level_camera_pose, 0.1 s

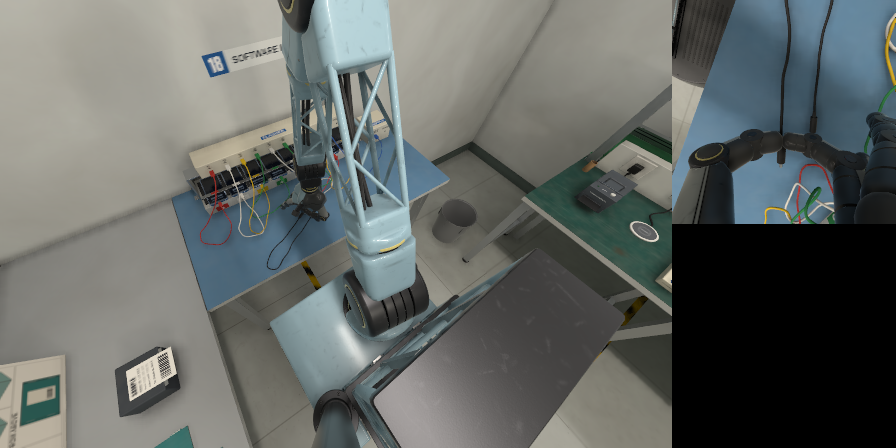R -98 779 532, -7 100 5, -85 -8 51, 0, tips 0 -13 158, 30 111 167, 0 7 160, -30 111 167. Base. Camera 1631, 0 85 53, 100 0 0
R475695383493600505415492551000t500500500i500500500m500500500r500500500 B500500500

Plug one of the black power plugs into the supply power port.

R488693387493600505415492551000t500509495i500498502m500486492r500497502
